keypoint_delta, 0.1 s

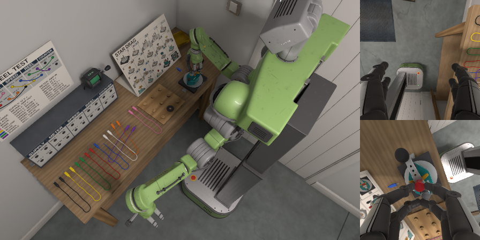R 130 1180 968, 0 100 0, 47 0 -88, 16, tips 18 -17 146, 18 15 146, -18 6 142, -18 -5 142. L -94 1119 166, 0 100 1, -79 -1 62, 126, tips 18 74 147, 18 -74 147, -18 -74 147, -18 74 147. Base. Camera 1309, 4 88 47, 100 -4 0

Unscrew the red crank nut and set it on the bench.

R506500493500499480502499521t500517493i500475489m500487493r500512494 L500500500 B500500500
